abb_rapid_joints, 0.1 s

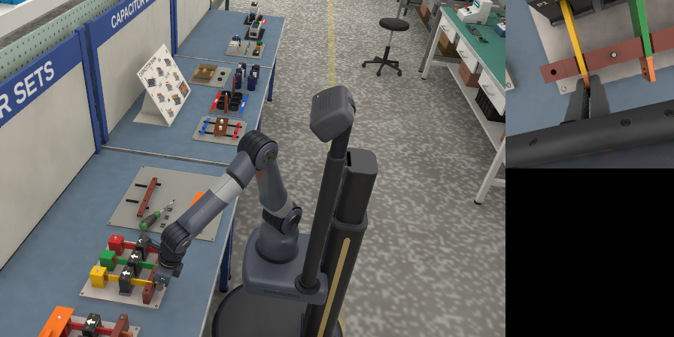R joints -50 30 87 -14 54 58, 402 335 850, 26 -1 -97, -1 -100 0, 6. Torso joints 361. Base. Camera 88 1188 1945, 6 -81 -58, -99 -13 8
MoveAbsJ [-49.6,30.0,87.3,-14.4,53.9,57.5], vmax, fine, tool0;
g_MoveTo 5.9;
Set_torso [361.1];
Set_base [0.0,0.0,0.0];

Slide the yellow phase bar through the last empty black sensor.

MoveAbsJ [-49.6,30.2,87.6,-15.2,53.2,58.2], vmax, fine, tool0;
g_MoveTo 0.0;
Set_base [0.1,0.0,0.0];
